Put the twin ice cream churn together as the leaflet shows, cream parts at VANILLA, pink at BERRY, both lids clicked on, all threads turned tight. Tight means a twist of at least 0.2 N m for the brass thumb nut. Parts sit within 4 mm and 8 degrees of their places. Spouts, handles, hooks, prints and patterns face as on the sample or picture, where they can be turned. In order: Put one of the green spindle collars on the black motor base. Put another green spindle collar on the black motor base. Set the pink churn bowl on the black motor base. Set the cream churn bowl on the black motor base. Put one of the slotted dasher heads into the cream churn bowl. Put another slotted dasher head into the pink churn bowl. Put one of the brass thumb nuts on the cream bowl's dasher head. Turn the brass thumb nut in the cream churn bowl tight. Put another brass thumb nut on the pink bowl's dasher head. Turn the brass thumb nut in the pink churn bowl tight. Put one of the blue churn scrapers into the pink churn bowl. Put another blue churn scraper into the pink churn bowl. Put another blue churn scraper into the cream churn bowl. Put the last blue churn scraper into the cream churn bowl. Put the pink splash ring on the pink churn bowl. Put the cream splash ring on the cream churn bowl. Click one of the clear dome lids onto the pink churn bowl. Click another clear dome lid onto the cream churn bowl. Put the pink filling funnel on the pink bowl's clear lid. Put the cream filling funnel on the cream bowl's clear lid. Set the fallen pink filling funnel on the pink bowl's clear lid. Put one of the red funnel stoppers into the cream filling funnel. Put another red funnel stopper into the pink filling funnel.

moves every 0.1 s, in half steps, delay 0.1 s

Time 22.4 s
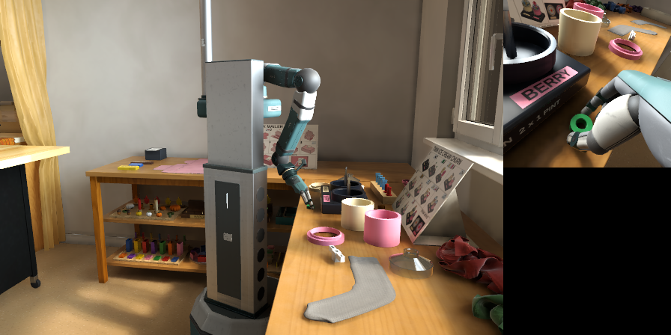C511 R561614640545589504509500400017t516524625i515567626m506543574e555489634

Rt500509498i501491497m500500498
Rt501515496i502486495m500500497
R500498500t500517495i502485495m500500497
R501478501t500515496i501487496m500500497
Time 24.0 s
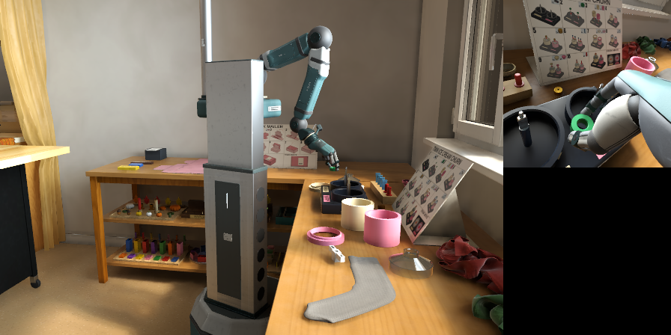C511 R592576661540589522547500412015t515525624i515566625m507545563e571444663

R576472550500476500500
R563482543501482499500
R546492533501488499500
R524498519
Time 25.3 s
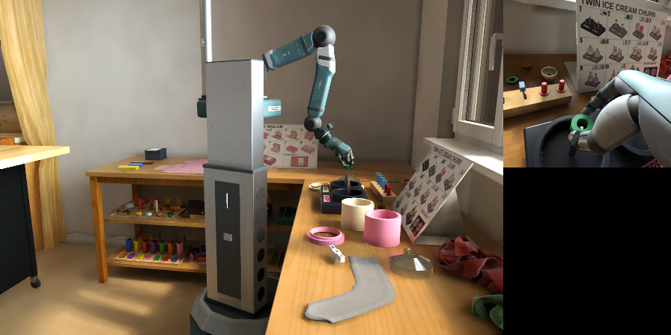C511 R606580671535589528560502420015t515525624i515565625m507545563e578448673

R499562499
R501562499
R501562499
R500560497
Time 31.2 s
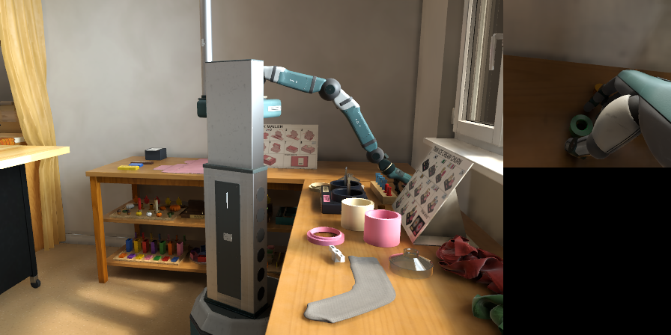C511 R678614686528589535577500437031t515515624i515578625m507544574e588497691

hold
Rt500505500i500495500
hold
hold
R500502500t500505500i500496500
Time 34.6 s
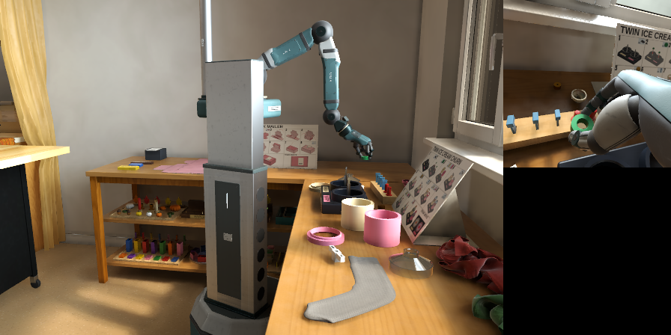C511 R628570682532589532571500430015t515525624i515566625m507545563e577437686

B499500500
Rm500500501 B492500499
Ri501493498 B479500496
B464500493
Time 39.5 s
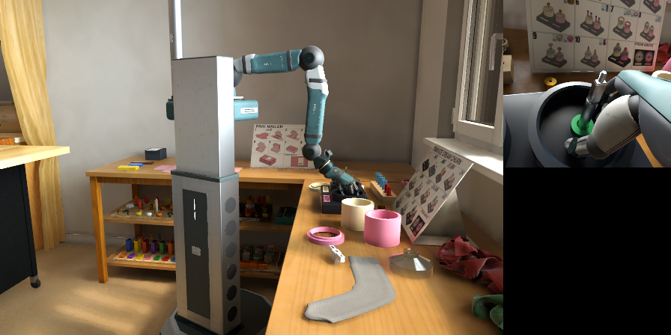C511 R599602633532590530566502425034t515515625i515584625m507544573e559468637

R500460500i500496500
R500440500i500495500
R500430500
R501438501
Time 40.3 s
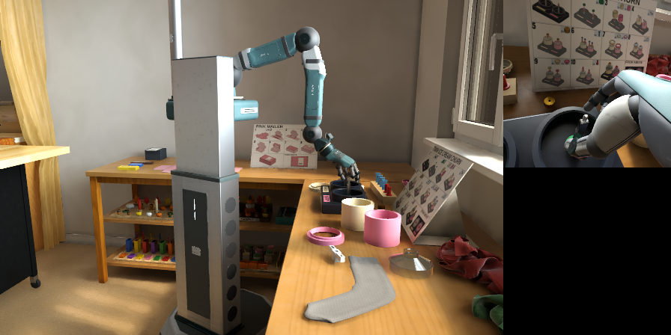C511 R599585633532590530566502425031t515515625i515579625m506544574e554451639

hold
Rt500499500i500502500m500500501
Rt500487501i500516499m500504513
Rt500469496i502534492m498527535
Rt500457487i505540487m498565538
Rt498462483i506535483m499579521
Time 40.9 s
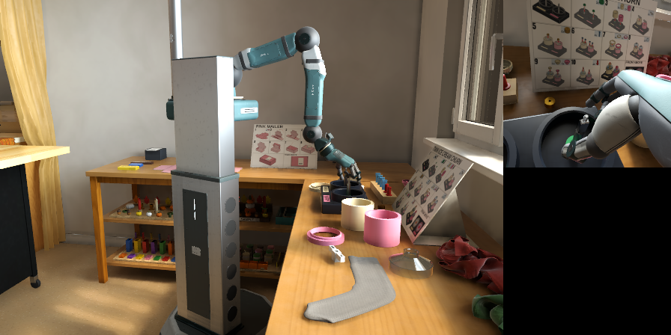C511 R599585633532590530566502425068t515495624i516602622m505555599e554451639

Rt499476485i504521488m500559502
Rt501490490i502510493m501531492
Rm500512495
Rt501499498
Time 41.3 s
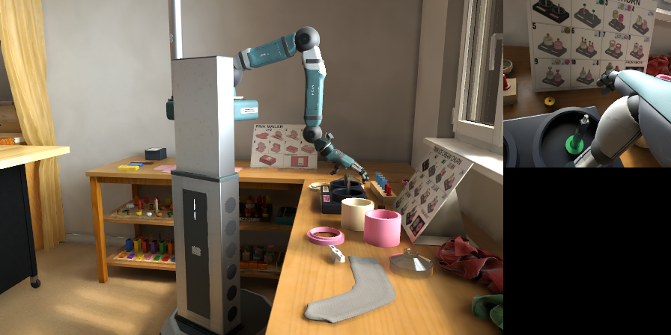C511 R599585633532590530566502425096t515464607i521629607m504627610e554451639

R499500489499500501500t500504504i500495504m500496504
R501500466494502503500t500504505
R505502440492502506500i500495504
R507502418490502508500t500504503i500496503m500496503
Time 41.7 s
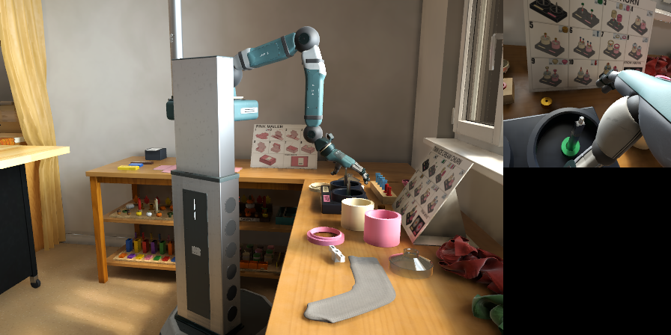C511 R599585628531591528565501424096t515467610i521625611m504625613e553451635

R508502405488502508500t500503502i500496503
R505502399486502509500t500503503m500498502
R505502399488500511500t500500499i500501500m500499500
R506502398488500511500t500503502i500498501m500498501
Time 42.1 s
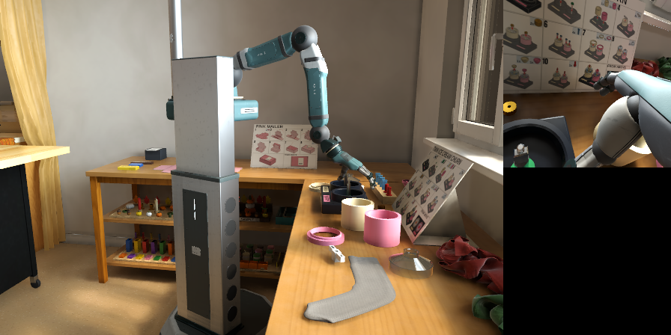C511 R601586608525595520565499424096t515471613i521621614m504622615e549452626

R506502398488498511500t500501500i500501500m500499500
R506502398489498512500t500504502i500497501m500498501
R505500396489496512500t500507503i500495502m500497501
R505500396489496512500t500510505i500492503m500496501
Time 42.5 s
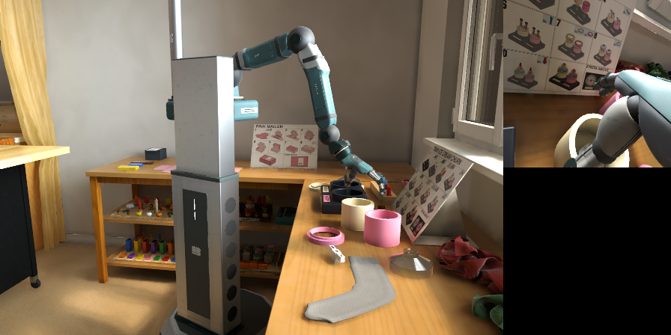C511 R603586587517598512566498425096t515473614i521620614m504621616e545455617

R506502398489494512500m500497501
R506502401489494512500i500497502m500498501
R506502401491494510500t500491496i500507498m500504499
R506502401491494510500
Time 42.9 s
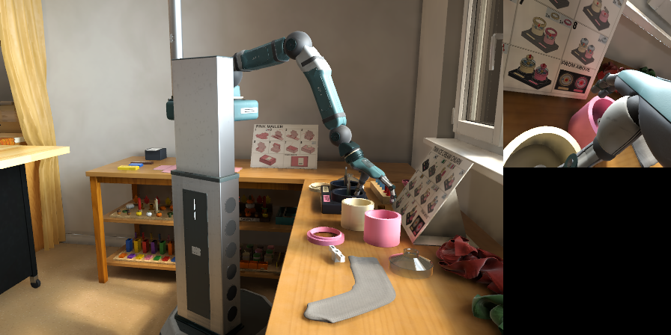C511 R605587565507600505569499428096t516482619i521614617m504617617e542462610

R504502412492494509500
R504502433493494507500
R501500457496496504500t500499499
hold
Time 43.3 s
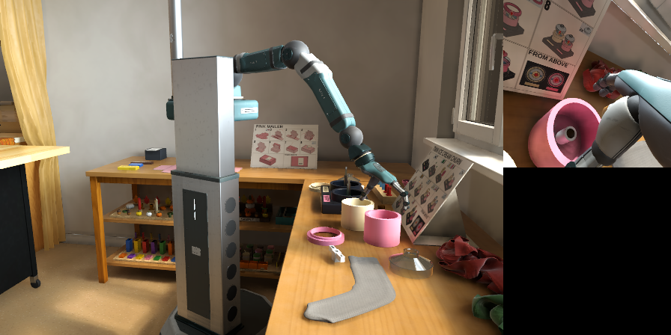C511 R606588549500600501572500431096t515472614i521621615m504621615e540469605

R498498496
hold
hold
R499516499
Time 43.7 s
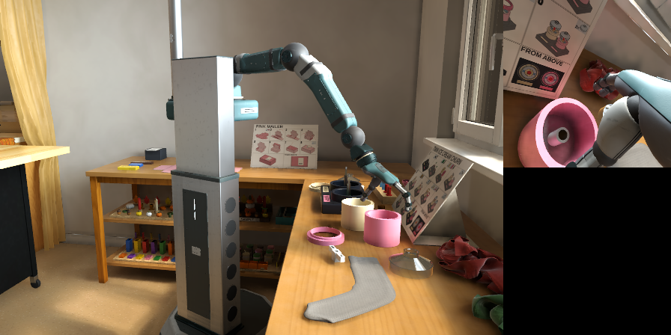C511 R606587547500600500572500431096t516472614i521621615m504621615e539469605

R497530500500500500500
R499536501
R500532500
R500530500
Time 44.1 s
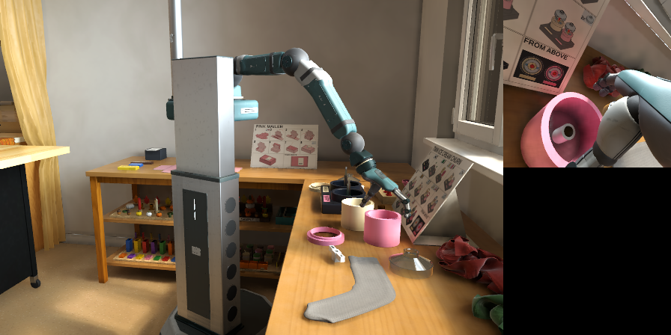C511 R605594547500600500572500431096t516472614i521621615m504621615e540475605

R499526501
R500516500
hold
hold
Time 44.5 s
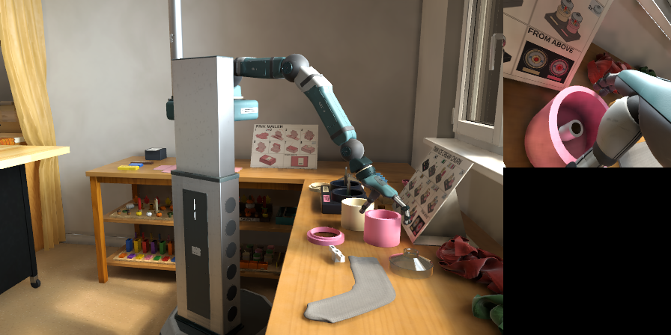C511 R605598547500600500572500431096t516472614i521621615m504621615e540479604

hold
Rt500505503i500494504m500496503
hold
Ri500494504m500496504
Ri500494503m500495503
Rt500501501i500495503m500495503
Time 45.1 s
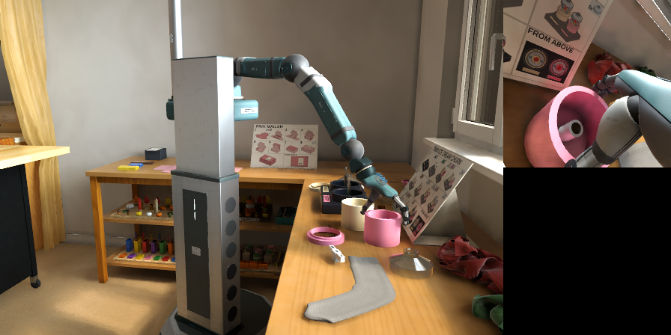C511 R605598547500600500572500431096t515477617i521615619m504618619e540479604

Rt500502501i500495503m500494503
Rt500503502m500495503
Rt500504502i500496503m500496503
Ri500495503m500496503
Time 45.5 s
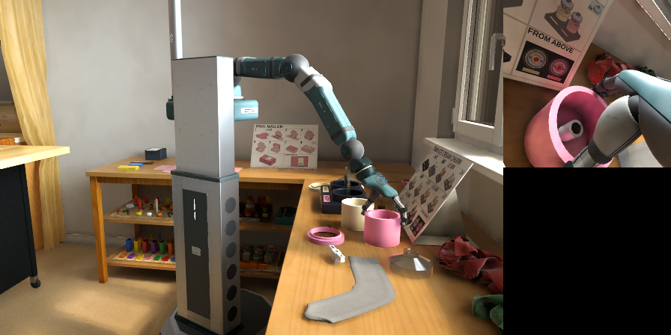C511 R605598547500600500572500431096t515479618i521610622m504611623e540479604

Rt500503501i500497501m500495502
R499502501t500502501i500499500m500494501
Rt500501500m500494501
Rm500494500
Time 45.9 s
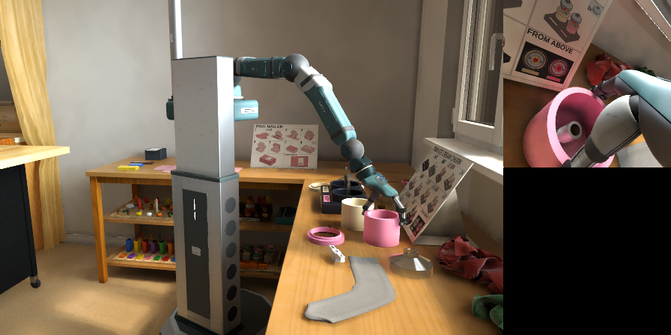C511 R605598547500600500572500431096t515480619i521610622m504605625e540478604

Rm500495500
Rt500501500m500495500
Rt500509503i500491503m500498500
Rt500520506i500485505m500495501
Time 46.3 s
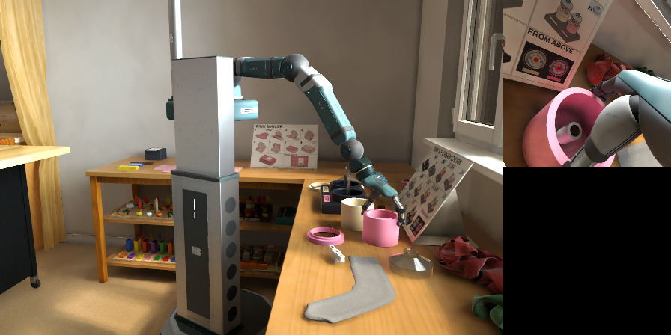C511 R605598548501600500572499431096t516479618i521608623m504600625e540478604

Rt500529507i500480505m500492501
R500490500
R500466500t500525505m500490501
R500436503t499523504m500488500
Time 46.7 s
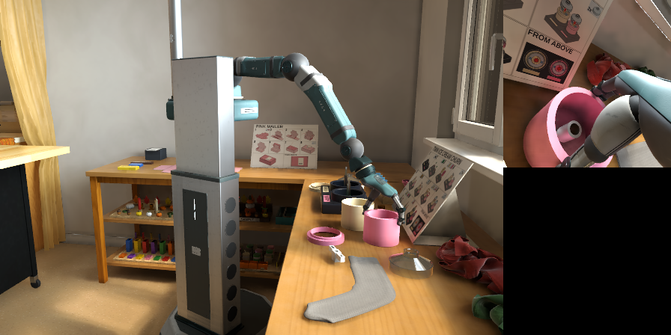C511 R605595548500600500572500431096t516485621i522606624m504603626e540476605

R499408510
R497396524500498500500
R498398538500494500500
R499410555500492500500
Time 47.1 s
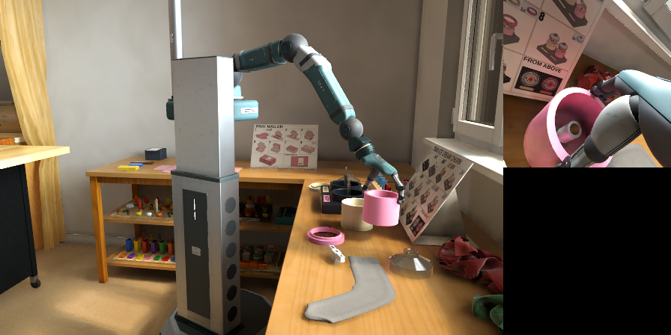C511 R605576552500600500574500432096t516485621i522606624m504603625e538456608

R496420570501492501500m501486501
R496432580501490501500
R498444589501488501500
R496454596500486500500
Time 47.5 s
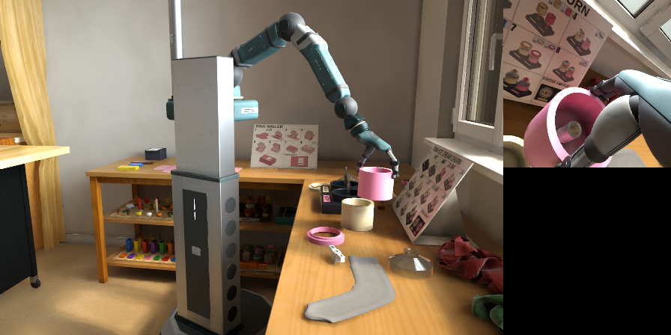C511 R604562569500600500578500438096t516485621i522606624m504603626e536439617

R495464601500486500500
R495472604501484501500
R497478605501484501500
R497484605501484501500
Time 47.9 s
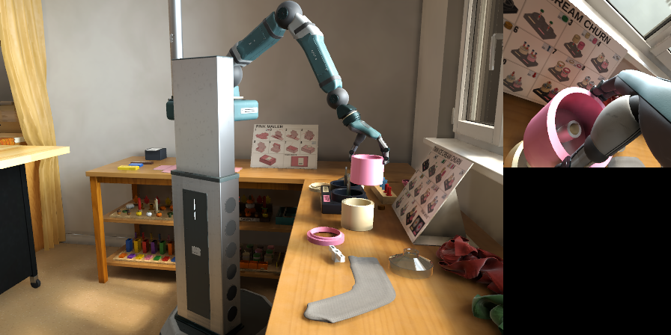C511 R602556590500600500585500447096t516485621i522606624m504603626e536429627

R496488606501482501500
R496494606500482500500
R496498606500482500500
R496500606501480501500
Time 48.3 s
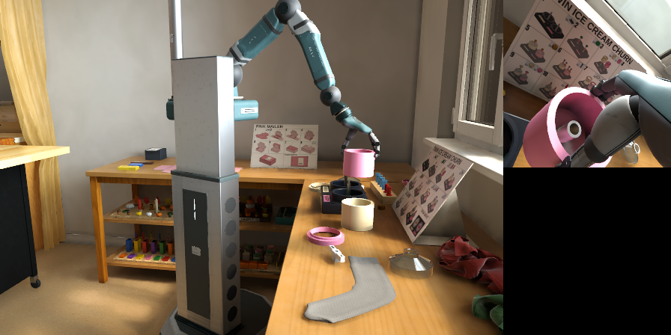C511 R601555612500600500591500459096t516485621i522606624m504603626e536424637

R496504606501480501500
R496504594500482500500t499520503i498482504
R497504572500486500500
R499502545500492500500
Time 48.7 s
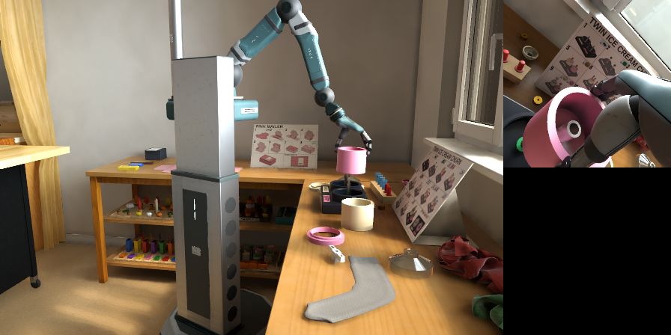C511 R599556630500600499596500471096t516485621i521606624m504603626e538422645

R500500521501496501500
hold
hold
hold
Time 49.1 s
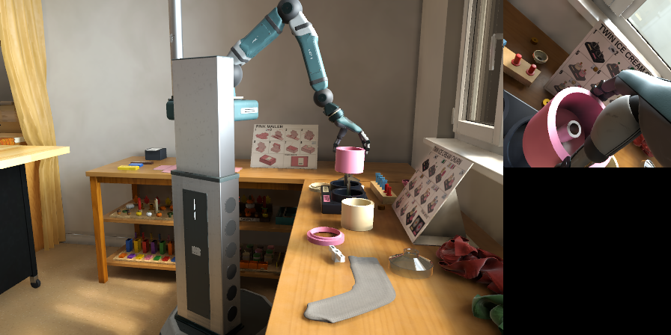C511 R599556633500600500596500473096t516485621i521606624m504603626e538422646

R500514503500500497500
R499530504498500496500
R499532501498498496500
R499528501
